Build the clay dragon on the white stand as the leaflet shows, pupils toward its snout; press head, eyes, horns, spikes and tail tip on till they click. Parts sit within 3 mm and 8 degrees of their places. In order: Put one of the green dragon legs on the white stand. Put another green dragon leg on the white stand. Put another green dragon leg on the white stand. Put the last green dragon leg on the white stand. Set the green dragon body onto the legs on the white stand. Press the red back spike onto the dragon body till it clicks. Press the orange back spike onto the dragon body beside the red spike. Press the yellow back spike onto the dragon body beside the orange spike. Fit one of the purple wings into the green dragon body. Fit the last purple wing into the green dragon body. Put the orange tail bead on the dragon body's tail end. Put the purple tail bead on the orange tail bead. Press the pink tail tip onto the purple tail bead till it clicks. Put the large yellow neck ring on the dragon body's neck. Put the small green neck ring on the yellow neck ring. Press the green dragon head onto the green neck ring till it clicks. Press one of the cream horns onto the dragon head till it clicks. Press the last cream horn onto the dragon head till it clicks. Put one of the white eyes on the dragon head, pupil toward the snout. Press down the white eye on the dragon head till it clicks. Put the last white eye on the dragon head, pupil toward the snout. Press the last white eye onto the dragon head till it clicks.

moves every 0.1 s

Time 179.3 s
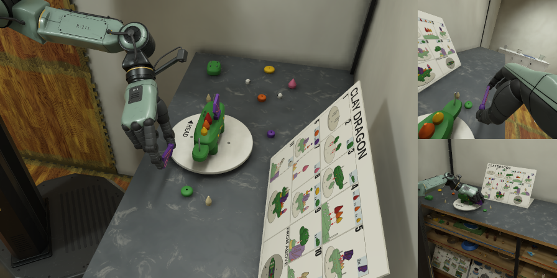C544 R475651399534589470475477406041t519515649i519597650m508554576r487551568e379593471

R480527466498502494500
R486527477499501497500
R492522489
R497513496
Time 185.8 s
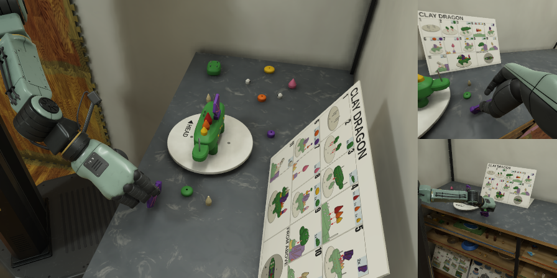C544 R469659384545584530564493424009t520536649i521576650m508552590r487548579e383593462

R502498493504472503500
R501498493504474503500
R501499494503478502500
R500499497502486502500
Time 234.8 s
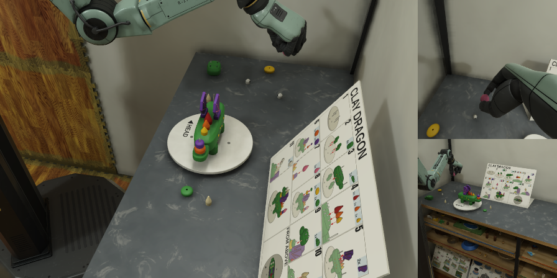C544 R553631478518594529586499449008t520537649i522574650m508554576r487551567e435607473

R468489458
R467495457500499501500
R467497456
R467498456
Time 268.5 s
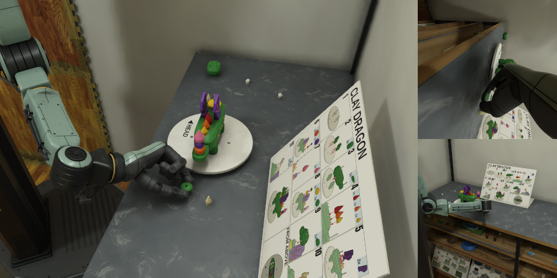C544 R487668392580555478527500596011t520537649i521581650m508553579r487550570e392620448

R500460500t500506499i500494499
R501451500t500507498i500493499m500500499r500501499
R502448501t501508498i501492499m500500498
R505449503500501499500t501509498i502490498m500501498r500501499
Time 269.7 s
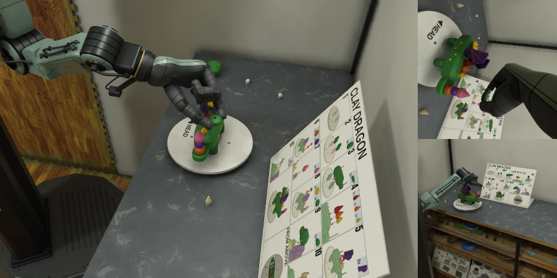C544 R504629407558555440572501570010t520538649i520580650m508554576r487552567e386623466

R511497521500515499500
R511497521499515499500
R509497521499514499500
R506497522500514499500t501510497i502491498
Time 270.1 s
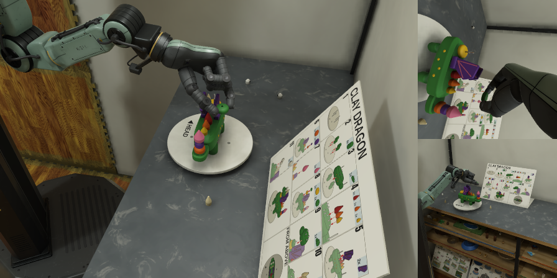C544 R508628416542555428586501551010t520538649i520580650m508554576r487552567e385623469

R504497522500514500500t500506498i501494499
R503497522500514500500t500505499i500495499r500500501
R503497522500514500500t500507498i500493498
R502497524499516500500t501508498i501492498
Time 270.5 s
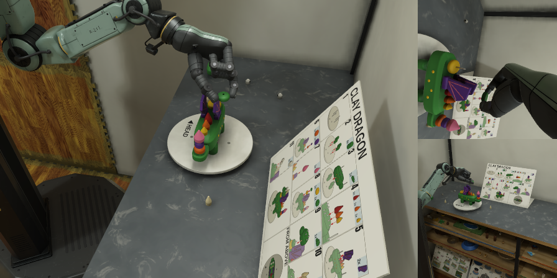C544 R509627425526555420595501531011t519537649i520580650m508554576r487552568e388623470

R499497527499518500500t501510497i501491498
R498497529500518500500t501511497i502490498r500500499
R497502529500519500500t501512497i502488497
R496514529500521500500
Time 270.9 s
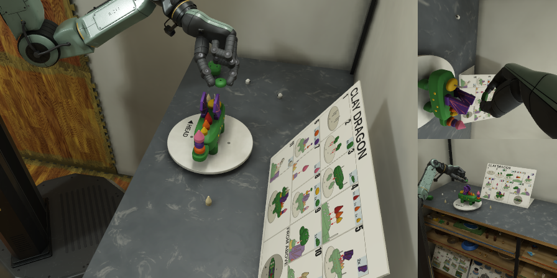C544 R507626438503554416600500504010t520538648i521580650m508554576r487552567e396622473

R497522524500518500500
R499525513500512500500
R499520504
R499509501
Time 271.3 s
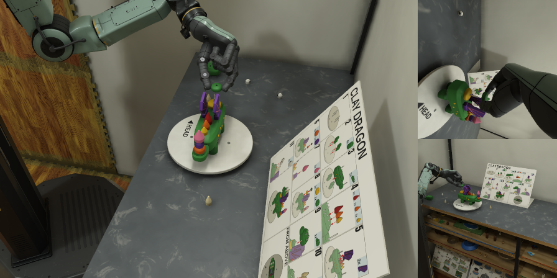C544 R506636444487554417599500484010t520538648i521580650m508554576r487552567e401621476

R500502500t501510498i501490498
Rt500506499i500494499
R500500500500501500500t500504499i500496499r500500501
Rm500499501r500499502
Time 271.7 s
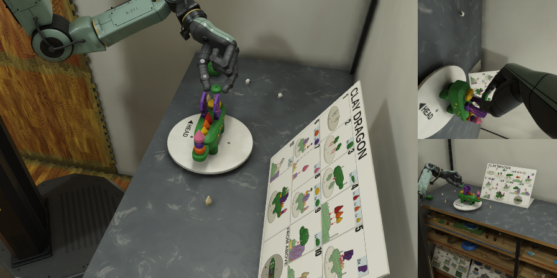C544 R506636444487554417599500484011t519537649i520580650m508554576r487552567e402621476

Rm500499502
R499500499
R498500497
R497501497
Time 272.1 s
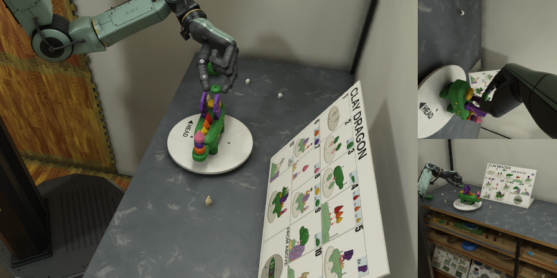C544 R505636444486554417599500484011t519537649i520580650m508553578r487551569e401621476

R498502499
R499503500
R500504500
R500505500
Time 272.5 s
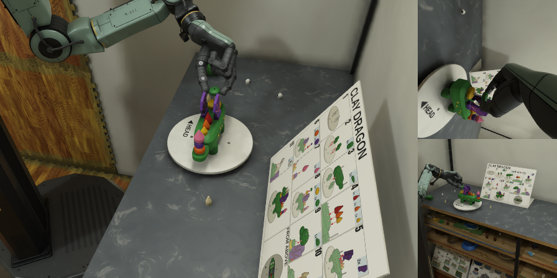C544 R505638444486554417599500484011t519537649i520580650m508553578r487551569e400621476

R500506500
R500509500
R500514500
R500514499
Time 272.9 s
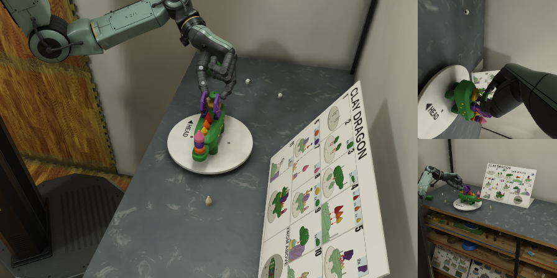C544 R505642444486554417599500484011t519537649i520580650m508553578r487551569e400621476

R500509499
R500504499
Rt501507498i501494499
Rt501508498i501493499m500500499
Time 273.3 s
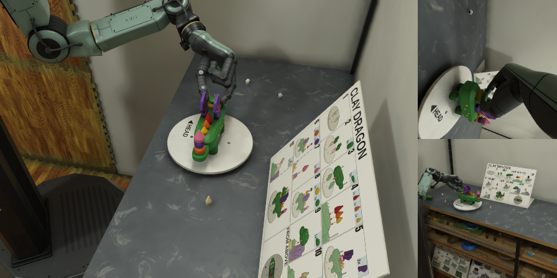C544 R505644444486554417599500484011t519537649i520580650m508553578r487551569e399621476

Rt501510497i501492498m500501499r500500499
Rt501511497i501491498r500501499
Rt501506499i501495499r500500499
R500500500t500501500i500499500m500499501r500500501
Rt500499500i500501500
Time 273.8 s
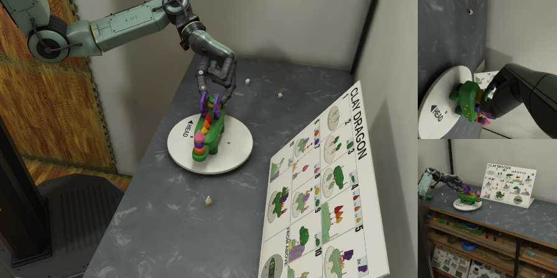C544 R505644444486554417599500484011t519536649i520580650m508554577r487551568e399621476

Rt500499500i500501500
Rt500499500i500501500
Rt500499500i500501500
Rt500495500i499505500
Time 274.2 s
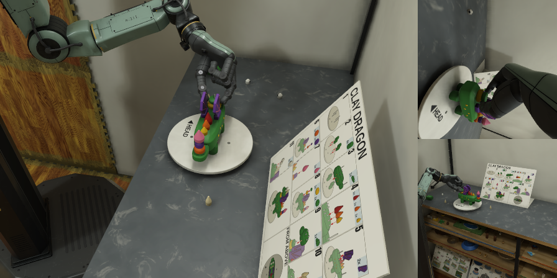C544 R505644443486554417599500484013t519535649i520582650m508553578r487551569e399621476

Rt500490500i499508500m500499505r500498504
Rt500487500i499510500m500500507r500499506
Rt500488500i500510500m500500507r500499507
Ri500506500m500500506r500499506
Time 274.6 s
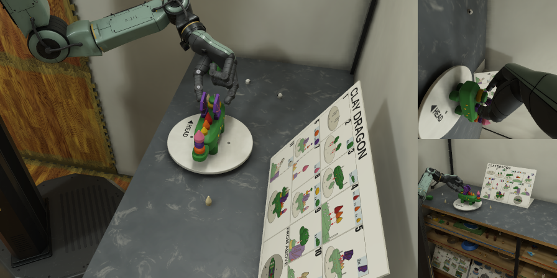C544 R505644443486554417599500484032t519522649i519593650m508552584r487550575e399621476

Ri500502500m500500505
Rr500499502
Ri500499500
Rr500500501
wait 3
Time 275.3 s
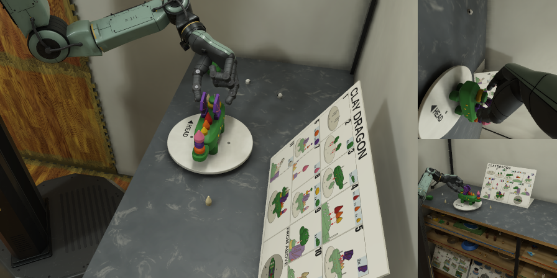C544 R505644444486554417599500484036t519518649i519595650m508552589r487549580e399621476

R500497503502500500500
R500491511504500500500
R500490523508499499500
R500496537513499498500
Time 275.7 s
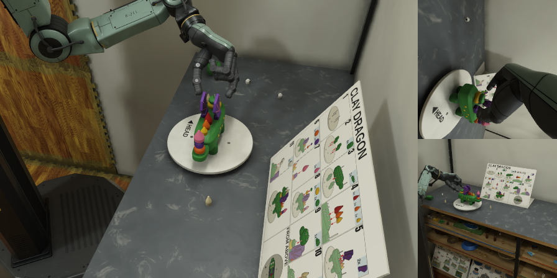C544 R505642449488560421599500485036t519518649i519594650m508552589r487549580e400621477

R500501546518499498500
R500504548521499498500
R500505548522499498500
R500506548520499498500
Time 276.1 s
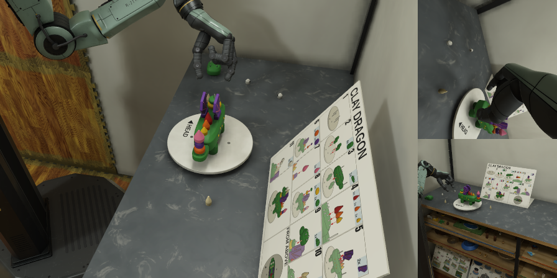C544 R505644471492581441599500487036t519518649i519594650m508552589r487549580e402620479

R500507548519499498500
R500508549519499498500
R500509548522499498500
R500511547526499498500
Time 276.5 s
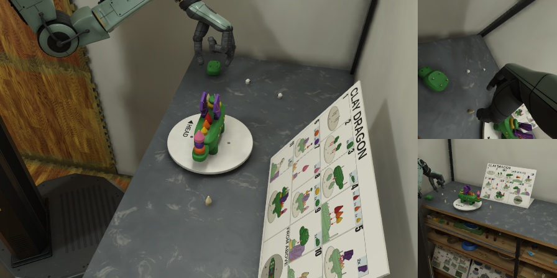C544 R506648494496594467599500489036t519518649i519594650m508552589r487549580e402620481

R499513544525499498500
R499516543519499498500
R500520538513499499500
R500521526508499499500
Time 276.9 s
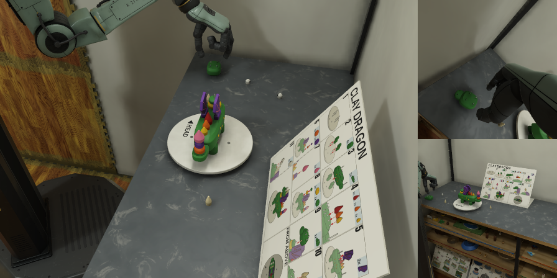C544 R506655514499600495600501491036t519518649i519594650m508552589r487549580e401620481

R501516513506500499500
R500508504
hold
hold
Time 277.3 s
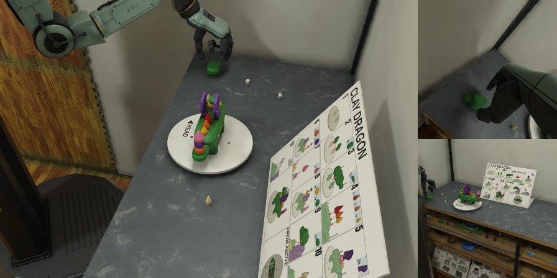C544 R506660517499600500600501491036t519518649i519594650m508552589r487549580e400621481

hold
R501507500
R501513500
R500516500
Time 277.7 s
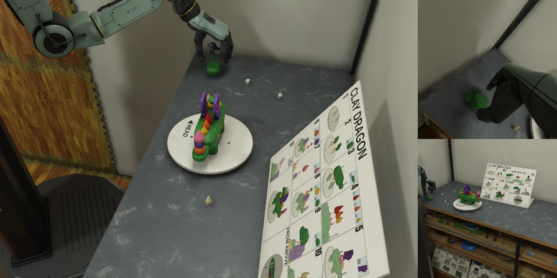C544 R507662517499600500600501491036t519518649i519594650m508552589r487549580e399621481

R499516500
R499514500500501499500
R500511500
R500507500
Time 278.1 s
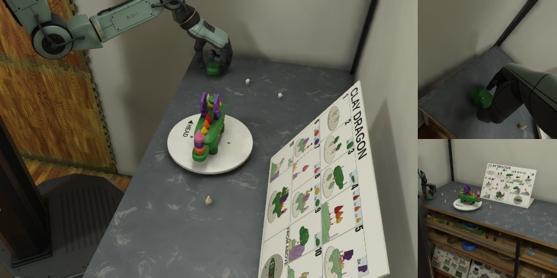C544 R506669517500600500599500490036t519518649i519594650m508552589r487549580e398621480

R500504499
hold
R500500500
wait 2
Rt500503500i500496500
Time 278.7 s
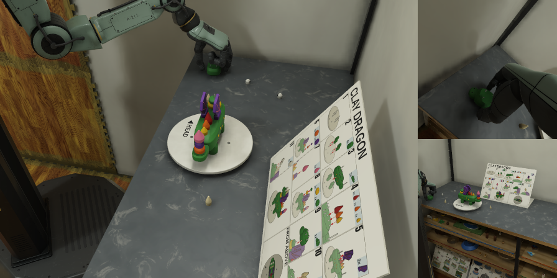C544 R506670517500600500599500490036t519518649i519594650m508552589r487549580e398621480

Rt500505500i500495500
Ri500495500
Rt500504500i500495500
Rt500504500i500495500
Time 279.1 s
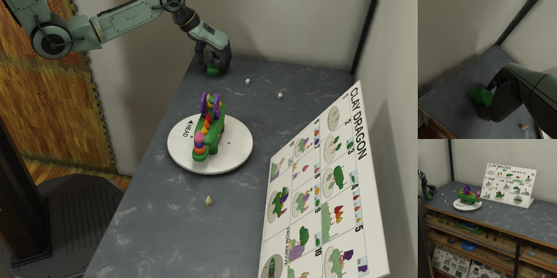C544 R506670517500600500599500490029t519523649i519589650m508552589r487549580e398621480

Rt500504500i500495500
Rt500499500i500498500
Rt501514497i502486497m500500499r500500498
Rt503530492i505471491m500500496r500500496
Rt504541486i507461485
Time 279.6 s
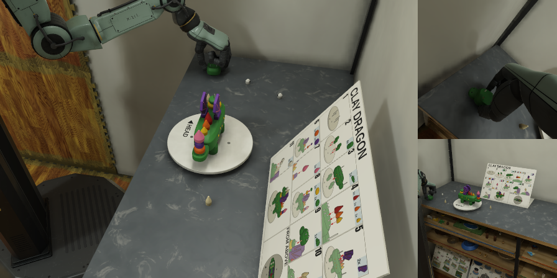C544 R506670517500600500599500490023t520526648i520584650m508553587r487549577e398621480

R500500500m500500496r500500496
Rt504541486i507461485m500500496r500500497
R500498500t504540486m500500496r500500497
R500495500m500500496r500501497
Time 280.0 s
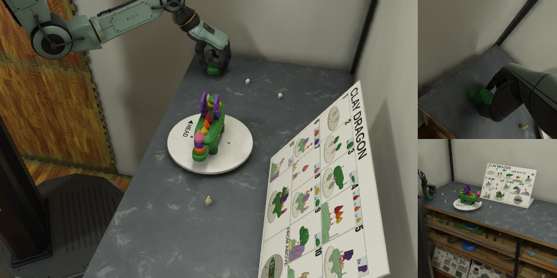C544 R506669517500600500599500490022t519527648i522585650m508553582r487549573e398621480

R500488499
R500478498m500500496r500501497
R500470491
R500465479t506540486m500501497r500501497
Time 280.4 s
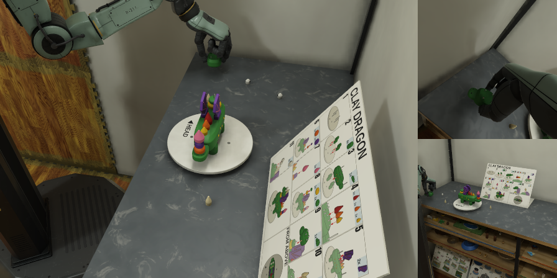C544 R506659514501600500599499490022t518527648i523585650m508553577r487550569e399621480

R500466467500501501500
R500471460500502501500
R501477456500503501500
R501480454500504500500t507540486r500501499
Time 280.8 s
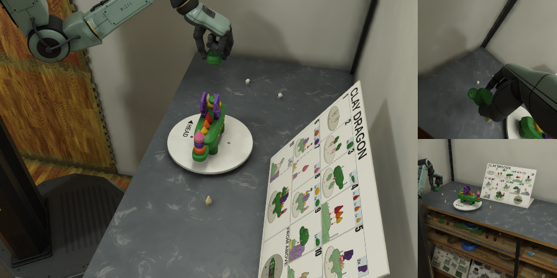C544 R506647496500600501599500486023t518527648i523585650m508554576r487551568e398621477

R501483453499503500500
R500485452499502501500
R500485452499503500500
R500485452499503500500
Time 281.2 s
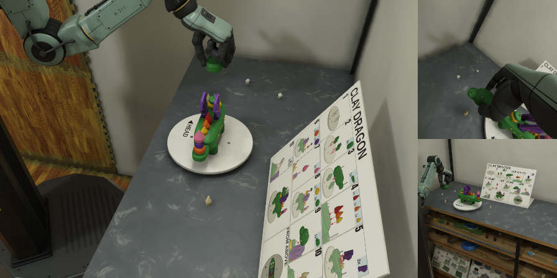C544 R506640475500600500598500482023t519527648i523585650m508554576r487552567e399621473

R500486452500503500500
R501486452500503500500t507540486
R501488452499503500500
R500490453499503501500
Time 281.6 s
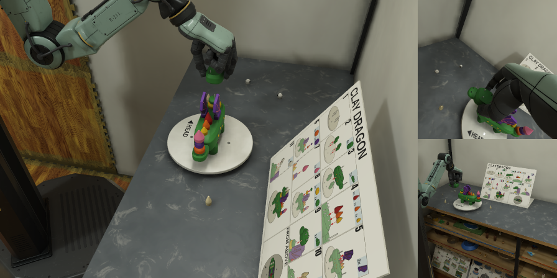C544 R506634454500600500598500478023t521527648i523585650m508554576r487552567e402621468

R500493459499503500500
R500499470
R500503483
R500501494
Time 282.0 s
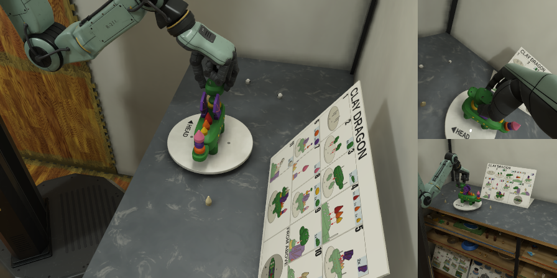C544 R506634442500600500597500476023t521527648i523585650m508554576r487552567e404620464

hold
hold
R500500500
R500501499501501501500
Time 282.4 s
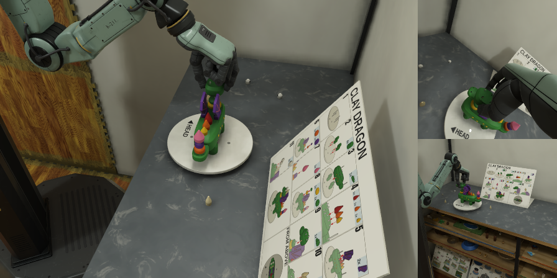C544 R505634442500600500597500476023t521527648i523585650m508554576r487552567e404620464

R500502497503502502500
R500502497503502502500
hold
R499502500t506540486
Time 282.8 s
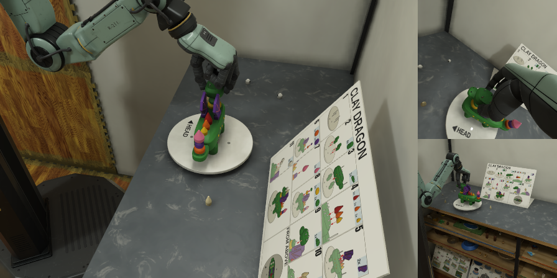C544 R505635441498600503596503474023t521527648i523585650m508554576r487552567e405620464

R499504500
R500505500
R500504500
R500504501
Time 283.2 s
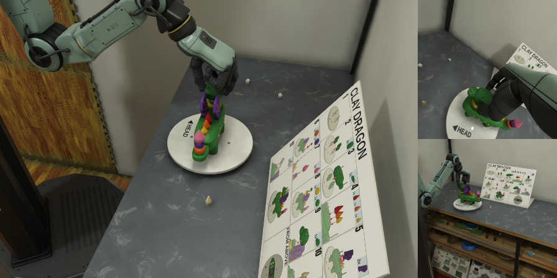C544 R505636441498600503597503474023t523527649i523584650m508554576r487552567e404620464

hold
hold
hold
R500504500
R500507500
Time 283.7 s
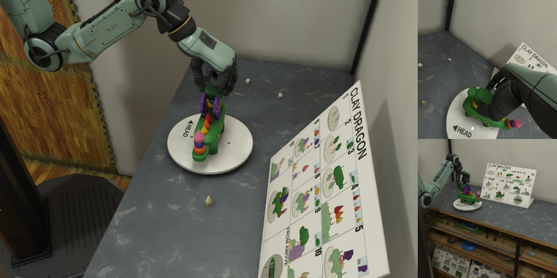C544 R505637441498600503597503474023t523527649i523584650m508554576r487552567e404620464

R500508500
R500509501
R500511501
R500512500
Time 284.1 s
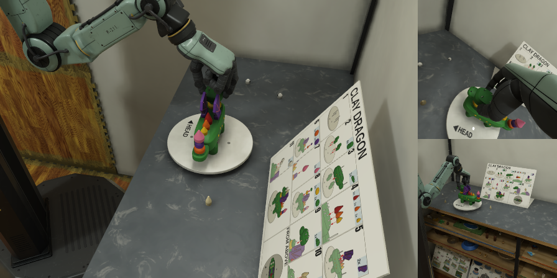C544 R505639441498600503597502474023t523526649i523584650m508554576r487552567e403620464

R500509500
hold
R500507500
R500504500
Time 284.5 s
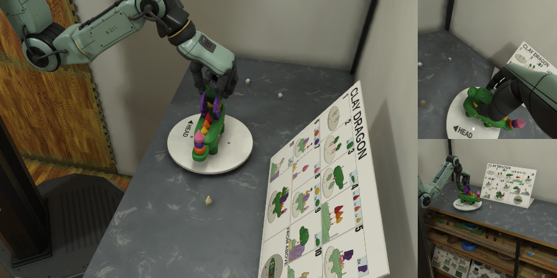C544 R505639441499600503597502474023t523526649i523584650m508554576r487552567e403620464

R500503500
R500501500
hold
hold
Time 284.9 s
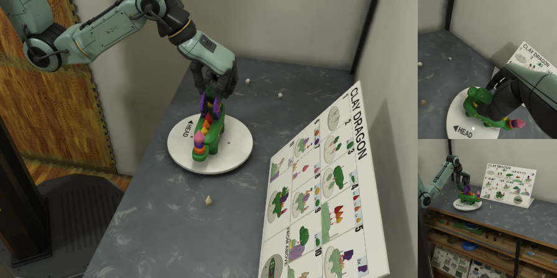C544 R505638441498600503597502474023t523526649i523584650m508554576r487552567e403620464

Rt502522495i501480495
Rt500501500i500499500
R500501500t500499500i500501500
R500501500
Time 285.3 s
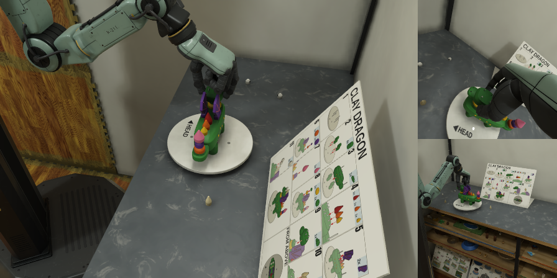C544 R505638441498600503597503474027t523524649i522586650m508554576r487552567e403620464

Rt500500499i501500500
Ri501500500
Rt500496500i500505500m500500501r500500501
Rt498492500i498510500m500499506r500498506
Rt497493500m500500507r500497508
Rt498498500i498503500m500500507r500497508
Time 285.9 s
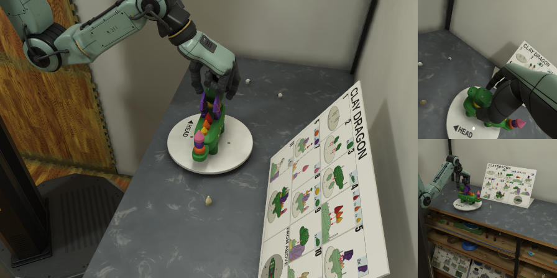C544 R505639441498600503597503474038t521517648i521595650m508553581r487549572e403620464

Rt498501500m500500507r500499506
Ri499498500m500499506r500500504
hold
Rr500500501
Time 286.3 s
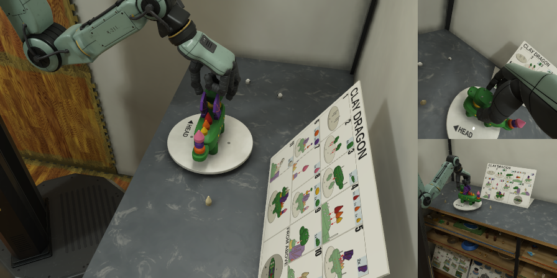C544 R505639441498600503597503474036t519518648i520594650m508552589r487548579e403620464

Rr500500501
hold
R500496500
R500489500
R500484500
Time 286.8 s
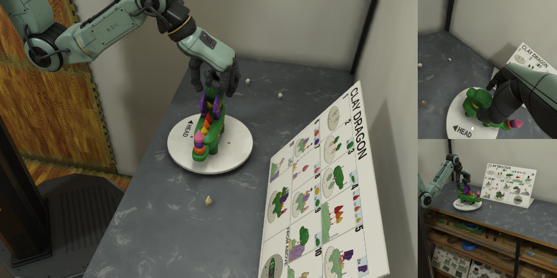C544 R505635441498600503597503474036t519518648i520594650m508552589r487548580e404620464

R500483500
R500488500
R501495500
R500499500
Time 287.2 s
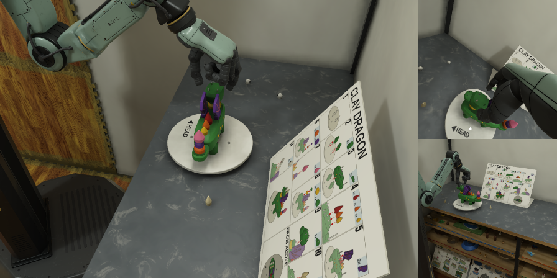C544 R505631441498600503596503474036t519518648i520594650m508552589r487548580e406619463

hold
hold
R499494506500502500500t500503500i500497500
R499488514500505500500t500507500i500493500
R497492527499512500500t500510500i500491500
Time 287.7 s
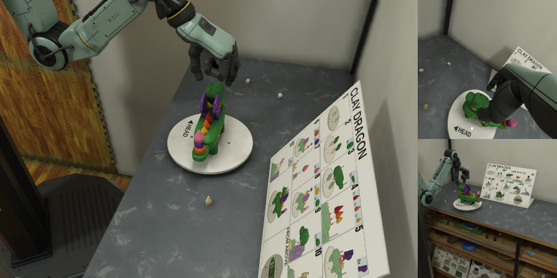C544 R505629444498600503595503470031t519521648i520590650m508552589r487548580e407619464

R496500540499520500500t500511500i500490500
R495506546499522500500t500510500i500495500
R494510546498521500500t500502500i500495500
R495517543498522500500t500502500i500496500
